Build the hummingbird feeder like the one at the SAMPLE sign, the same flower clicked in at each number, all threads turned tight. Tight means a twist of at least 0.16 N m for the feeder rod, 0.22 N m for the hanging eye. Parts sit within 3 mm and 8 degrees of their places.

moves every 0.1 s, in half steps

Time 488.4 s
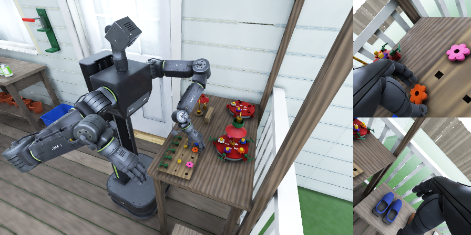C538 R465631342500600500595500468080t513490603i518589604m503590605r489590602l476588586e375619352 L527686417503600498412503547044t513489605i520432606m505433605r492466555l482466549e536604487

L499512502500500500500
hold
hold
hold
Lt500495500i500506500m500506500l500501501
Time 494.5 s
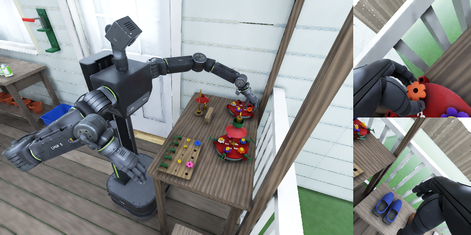C538 R465631342500600500595500468080t513490603i518589604m503590605r489590602l476588586e375619352 L621676495500600500412500548030t512482604i520438606m505441605r491464547l482465543e536614537

L498498500
hold
Lt501491498m500502499
L498496500t501490498
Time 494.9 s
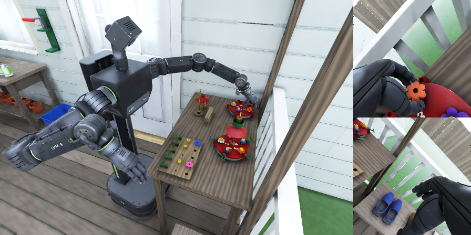C538 R465631342500600500595500468080t513490603i518589604m503590605r489590602l476588586e375619352 L622676495500600500412500548029t512481604i520438606m505441605r491464547l482465543e536614537

L498490500l500499500
L498482500m500502500
L496478501t502490498
L496478501
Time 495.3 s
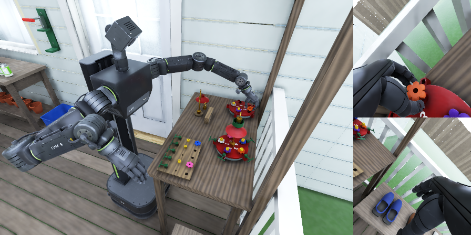C538 R465631342500600500595500468080t513490603i518589604m503590605r489590602l476588586e375619352 L621674495500600500412500548029t512481604i520438606m505441605r491464547l482465543e536613537

hold
L498492500
hold
hold
Lt501492499i500506499m500501500
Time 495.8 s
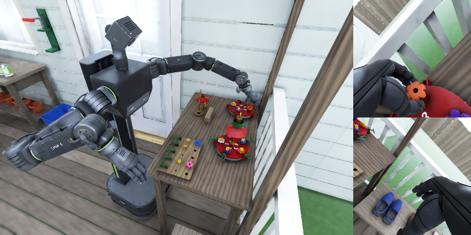C538 R465631342500600500595500468080t513490603i518589604m503590605r489590602l476588586e375619352 L621672495500600500412500548029t512481604i520438606m505441605r491464547l482465543e536612537

Lt501493499
Ll500501501
L493496498500498500500t501494499r500500501
L470492479499496502500l501501501
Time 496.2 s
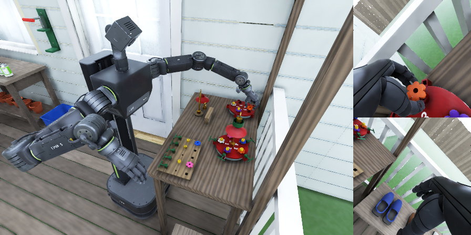C538 R465631342500600500595500468080t513490603i518589604m503590605r489590602l476588586e375619352 L621672494500600500412500547030t512482604i521438606m505441605r491464548l481465544e535612538

L444484456495492505500m500501500e487464522
L416480434492488508500i499506499r500501501e486458526
L399478424490486509500e486472528
L391480416490486509500
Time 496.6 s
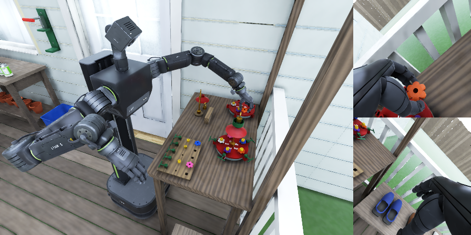C538 R465631342500600500595500468080t513490603i518589604m503590605r489590602l476588586e375619352 L606669482496600495409498541030t512482604i520438606m505441606r492465549l482466544e533606542

L391480416490486509500
L392478413488486509500
L390478414488484511500
L390478414488484511500e504482484
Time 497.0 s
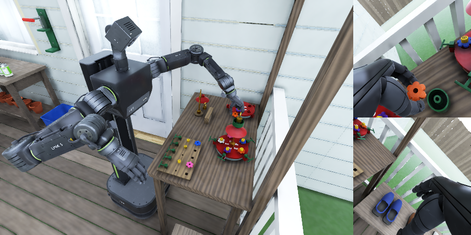C538 R465631342500600500595501468080t513490603i518589604m503590605r489590602l476588586e375619352 L587666466492599488405496532030t512482604i520438606m505441606r492465549l482466544e532603544

L390480414488484509500e508482475
L390480414488486509500e512482464
L390480414488486509500e514484457
L390480414488486509500e516484449
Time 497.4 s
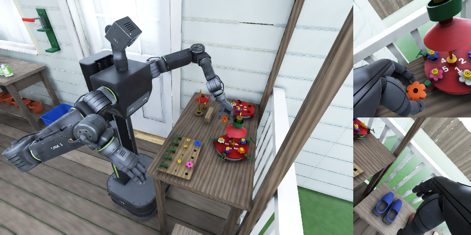C538 R465631342500600500595501468080t513490603i518589604m503590605r489590602l476588586e375619352 L567662450488597480403493523030t512482604i520438606m505441606r492465549l482466544e534600539

L390484414487484507500e518482438
L391492416487484507500
L391506418487484507500
L396532422487486507500e517506403
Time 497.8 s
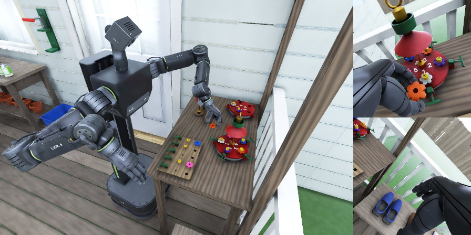C538 R465631342500600500595500468080t513490603i518589604m503590605r489590602l476588586e375619352 L547662435487595471401491514030t512482604i520438606m505441606r492465549l482466544e537598526

L404556427487488507500e514516398
L409570430489488505500
L411576433489488505500
L427572448491490504500t502494499m500501499l500500501
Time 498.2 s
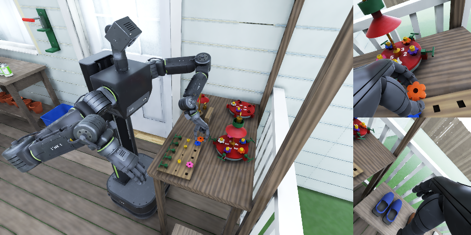C538 R465631342500600500595500468080t513490603i518589604m503590605r489590602l476588586e375619352 L531674421487592464401488507030t512482604i520438606m505441606r492465549l482466544e539603507

L450562465493492504500
L473538484e498528466
hold
L496504501
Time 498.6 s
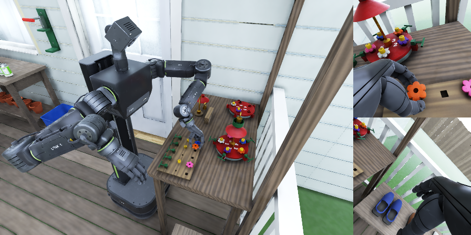C538 R465631342500600500595500468080t513490603i518589604m503590605r489590602l476588586e375619352 L526681418487591462401487504030t513482604i520438606m505441605r492465549l482466545e539610499

hold
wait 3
L501498504
hold
L501500504
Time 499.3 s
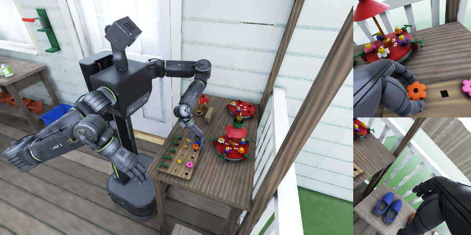C538 R465631342500600500595500468080t513490603i518589604m503590605r489590602l476588586e375619352 L526681418487591462401487505030t513482604i520438606m505441605r492465549l482466545e539610499

hold
hold
hold
L501514504498500500500
L501528504
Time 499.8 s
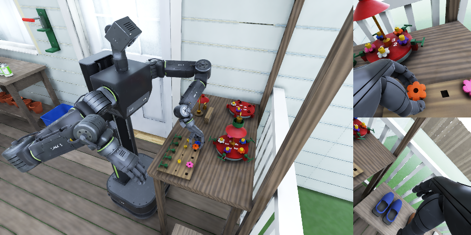C538 R464631342500600500595500468080t513490603i518589604m503590605r489590602l476588586e375619352 L527682418486591461401487505030t513482604i520438606m505441605r492465549l482466545e539610499

L501530504498500499500
L499522502498500499500
L499512502
hold
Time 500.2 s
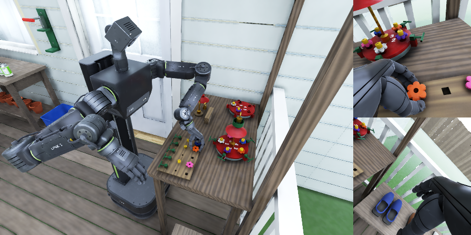C538 R465631342500600500595500468080t513490603i518589604m503590605r489590602l476588586e375619352 L527686418487591460401488505030t513482604i520438606m505442604r492465549l482466545e539614499

hold
Lt500494499i499506499m500499501
hold
hold
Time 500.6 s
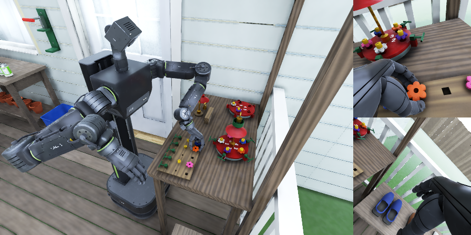C538 R464631342500600500595500468080t513490603i518589604m503590605r489590602l476588586e375619352 L527686418487591460401488505029t513482604i520438606m505442604r492465549l482466545e539614499

L497496503
L497488503
L498488500
hold
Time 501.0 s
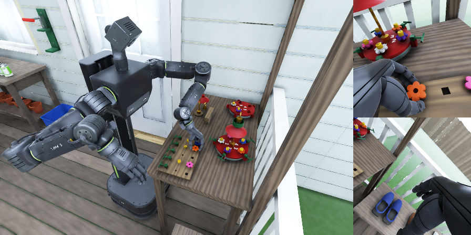C538 R465631342500600500595500468080t513490603i518589604m503590605r489590602l476588586e375619352 L527685418487591460401488505030t512482604i520438606m505440605r492465549l482466545e539613499

L499494502
hold
hold
L500504502
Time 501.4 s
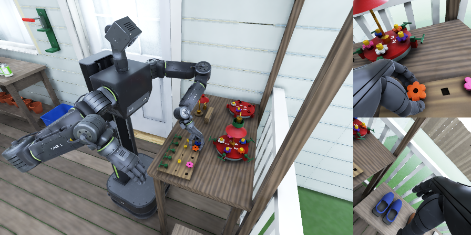C538 R465631342500600500595500468080t513490603i518589604m503590605r489590602l476588586e375619352 L527684418487591460401488505030t512482604i520438606m505440605r492465549l482466545e539613499

L502508501e499502494
L502512501e498504492
L500510502
hold
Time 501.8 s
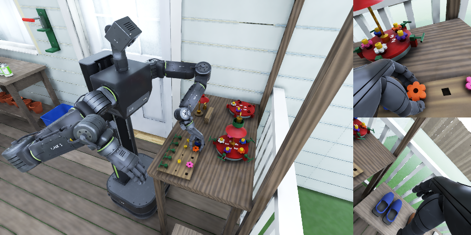C538 R465631342500600500595500468080t513490603i518589604m503590605r489590602l476588586e375619352 L527686418487591460401488505030t512482604i520438606m505441605r492465549l482466545e539613499

hold
hold
L497496503t502493499
L497488503
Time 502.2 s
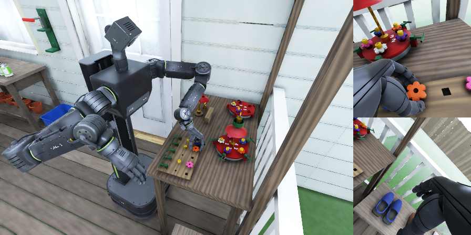C538 R465631342500600500595500468080t513490603i518589604m503590605r489590602l476588586e375619352 L527686418487591460401488505030t512482604i520438606m505441605r492465549l482466545e539613499

hold
L499492502
hold
hold
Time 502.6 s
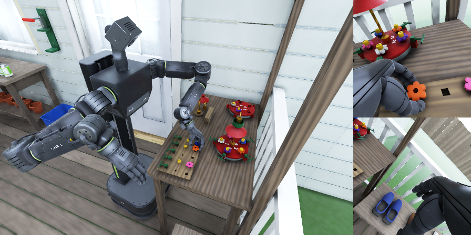C538 R465631342500600500595500468080t513490603i518589604m503590605r489590602l476588586e375619352 L527684418487591460401488505030t513482604i520438606m505440605r492465549l482466545e539613499

hold
L499502502498500500500
L497508503
L497510503
L497510503
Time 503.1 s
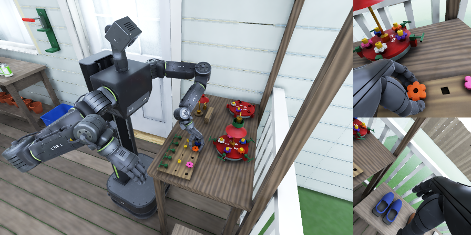C538 R465631342500600500595500468080t513490603i518589604m503590605r489590602l476588586e375619352 L527686418487591460401488505030t513482604i520438606m505441605r492465549l482466545e539614499

L499508502
hold
hold
hold
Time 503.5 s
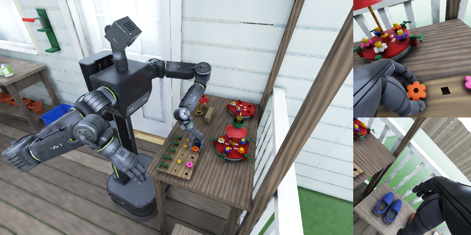C538 R464631342500600500595500468080t513490603i518589604m503590605r489590602l476588586e375619352 L527686418487591460401488505030t513482604i520438606m506441604r492465549l482466545e539614499

L497496503
L497488503
L499488502
hold
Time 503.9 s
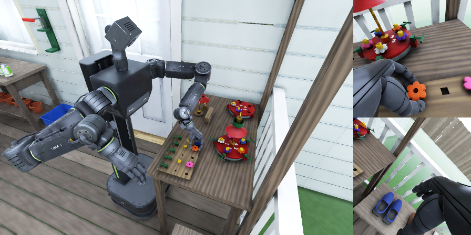C538 R465631342500600500595500468080t513490603i518589604m503590605r489590602l476588586e375619352 L526685418487591460401488505030t513482604i520438606m505440605r492465549l482466545e539613499

hold
L499498502
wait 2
L499504502
L499508502
L499510502e498502492
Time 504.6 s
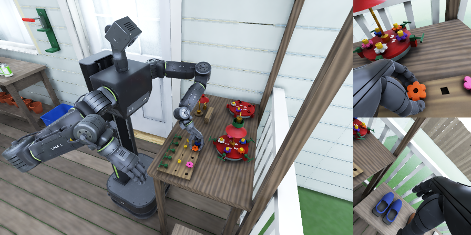C538 R465631342500600500595500468080t513490603i518589604m503590605r489590602l476588586e375619352 L526685418487591460401488505030t513482604i520438606m505440605r492465549l482466545e539614499

L499510502
hold
hold
hold
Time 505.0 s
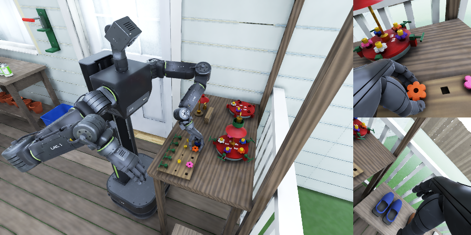C538 R464631342500600500595500468080t513490603i518589604m503590605r489590602l476588586e375619352 L526686418487591460401488505030t513482604i520438606m506441604r492465549l482466545e539613499

L499496502
L497490503
L499488502
hold
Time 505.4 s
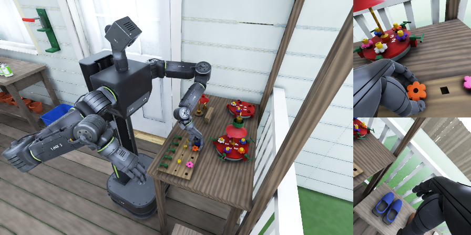C538 R465631342500600500595500468080t513490603i518589604m503590605r489590602l476588586e375619352 L526685418487591460401488505030t513482604i520438606m505440605r492465549l482466545e539613499

hold
L499498502
hold
L499500502500500498500
L494500501506500484500
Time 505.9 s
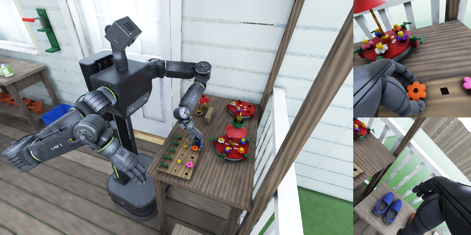C538 R465631342500600500595500468080t513490603i518589604m503590605r489590602l476588586e375619352 L526684418488591460401489505030t513482604i520438606m505440605r492465549l482466545e539613499

L492502500515500468500e487480437
L491504498515500468500e483472430
L496506499509500477500e482478443
L499508502
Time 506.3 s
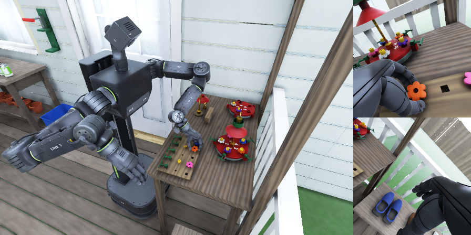C538 R464631342500600500595500468080t513490603i518589604m503590605r489590602l476588586e375619352 L526686417503594467400505505030t513482604i520438606m505440605r492465549l482466545e537609489

L501510504
L501508504502500500500
hold
hold
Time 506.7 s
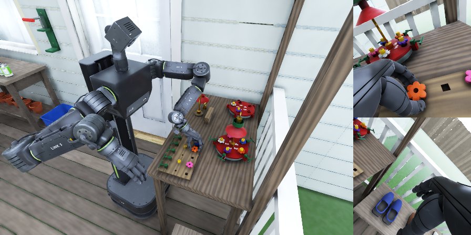C538 R464631342500600500595500468080t513490603i518589604m503590605r489590602l476588586e375619352 L526687418504595468400506505030t513482604i520438606m505441605r492465549l482466545e536609488

L500502502
hold
Lt500495499i499504499
Lt500498500i500501500
L500500502t500501500i500499500m500499500
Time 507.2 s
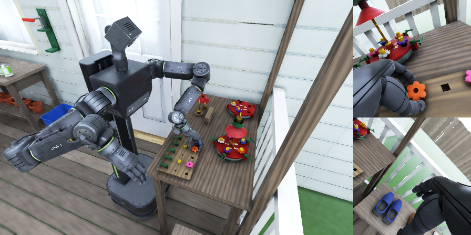C538 R464631342500600500595500468080t513490603i518589604m503590605r489590602l476588586e375619352 L526687418504595468400506505030t513482604i520437606m505441605r492465549l482466545e536609488

Li500499500m500498500
L499500502t500502500i500498500m500497500
Lt500503500i500498500m500497500
L499498502t500507500i500495500m500494500r500500501l500500501
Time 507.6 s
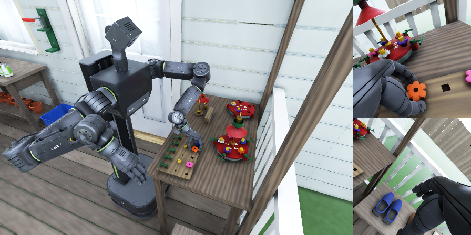C538 R465631342500600500595500468080t513490603i518589604m503590605r489590602l476588586e375619352 L526687418504595468400506505034t513483604i520435606m505438605r492465549l482466545e536609488

Lt499509500m500493500
L499494502t499509500m500495500r500500502l500500501
L499482502t499506500l500500501e497474495
L500470502504498499500t500501500r500500502l500500501e490452486
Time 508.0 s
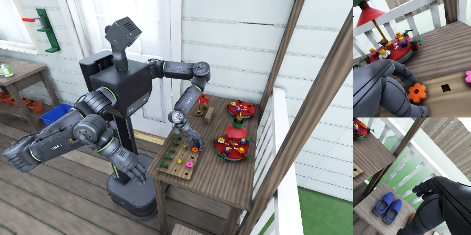C538 R465631342500600500595500468080t513490603i518589604m503590605r489590602l476588586e375619352 L526685418504595468400506505049t512493604i520431606m505432605r492465551l482466546e536608488

L501466498520498499500t500498500l500500501e482442469
L501470494539498501500r500500502l500500501e469438450
L502474491548498503500t500498500i500500499l500500501e458430438
L501480494546498503500r500500502l500500501e448432432
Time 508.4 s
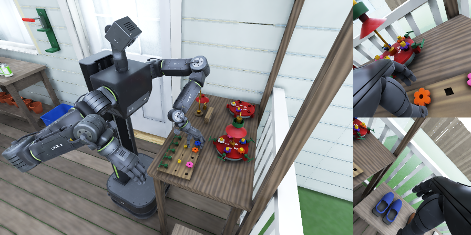C538 R465631342500600500595500468080t513490603i518589604m503590605r489590602l476588586e375619352 L526680417504599486400504505047t512491604i520431606m505431605r492465553l481466547e531597480

L501486496529498501500l500500501e462454454
L500492500515500501500r500501502l501501502e480478476
Ll501501502
hold
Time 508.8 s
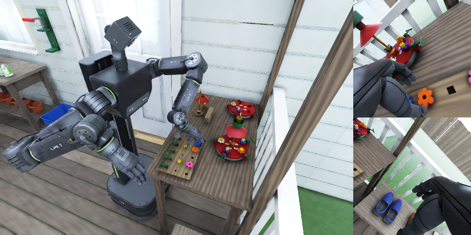C538 R464631342500600500595500468080t513490603i518589604m503590605r489590602l476588586e375619352 L526679417503600500400503505047t513490604i520431605m505431605r492466555l482467549e526591474

hold
L500516502500506500500
L500532500500510498500
L500544502500510498500
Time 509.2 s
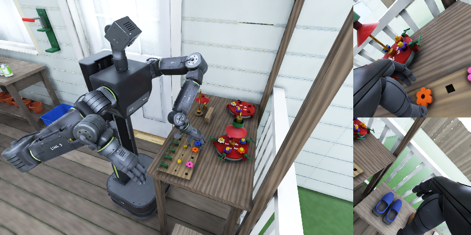C538 R464631342500600500595500468080t513490603i518589604m503590605r489590602l476588586e375619352 L527681417503600500400503508047t513490604i520431605m505431605r492466556l482467550e527592474

L500542502
L499528502498502500500
L499512502
hold
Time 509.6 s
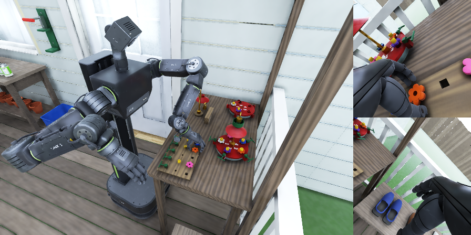C538 R464631342500600500595500468080t513490603i518589604m503590605r489590602l476588586e375619352 L527687417503600499401503510046t512490604i520431605m505431605r492466556l482467550e527596473

hold
hold
Lt500497500i500503500m500502500
Lt500491500i500509500m500508500
Lt500494501i500507501m500507501
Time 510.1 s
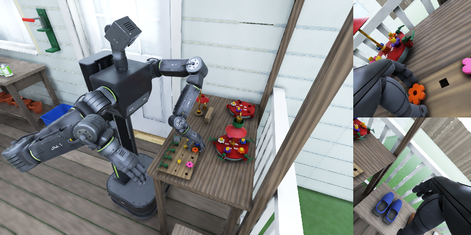C538 R464631342500600500595500468080t513490603i518589604m503590605r489590602l476588586e375619352 L527687417503600499401503510042t512489604i520435605m505434605r492466556l482467550e527596473

Lt501493500i499501500m500501500r500500499
Lt501487499i499503500m500502499r500500497l500500498
Lt501485497i499504499m500504498l501500498
Li500505499l501500498
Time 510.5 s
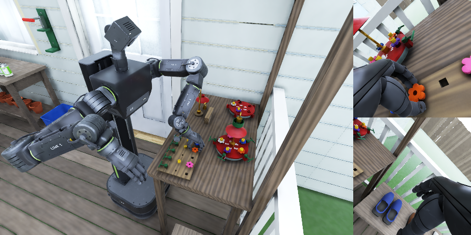C538 R464631342500600500595500468080t513490603i518589604m503590605r489590602l476588586e375619352 L526687417503600499401503510032t513483604i519438605m505438605r492466553l482467548e527596473

Lt501489498i500506499m500505499r500500498l501500498
L501498504r500500498
L503476505r500500498l500500498
L511452510r500500498l500500498e498460519
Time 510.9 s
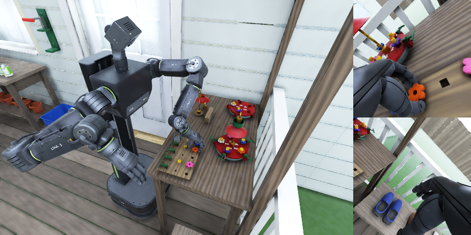C538 R465631342500600500595500468080t513490603i518589604m503590605r489590602l476588586e375619352 L527686417503600499401503510031t513483604i520439605m505439605r492466551l483467546e528596473

L535434533500504500500t500491498i499504499m500503499r500500498
L561434557500508500500t500492499r500500498l500500498
L585442576500512500500r500499498l500499499
L594452582500512500500t501491498l500499499
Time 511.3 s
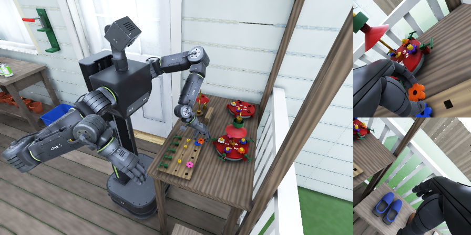C538 R464631342500600500595500468080t513490603i518589604m503590605r489590602l476588586e375619352 L536675425503600499401503514031t512483604i520439605m505439605r492466549l482467544e531586487

L597462585500512500500t501490498i500505499m500504499e528494631
L599468585500512500500t501489498r500499499l500499499e528522639
L599470585500512500500e521538643
L602472586501512498500e512552641
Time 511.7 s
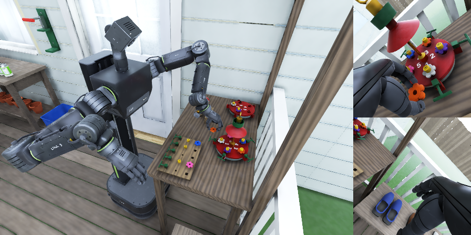C538 R465631342500600500595500468080t513490603i518589604m503590605r489590602l476588586e375619352 L554668440502600499403503522031t513482604i520439605m505439605r492465547l482465543e536588512

L600472587500512498500e501560631
L602474588500512498500e492554617
L603478590500512498500
L603484590501512498500
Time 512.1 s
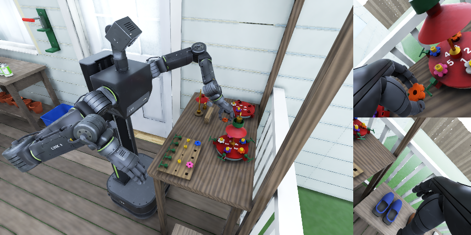C538 R465631342500600500595500468080t513490603i518589604m503590605r489590602l476588586e375619352 L573664455503600498405503530031t513482604i520439605m505439605r492465547l482465543e535597534

L602492588501512498500
L602500586500514500500
L602506586500514500500
L602508588500512498500
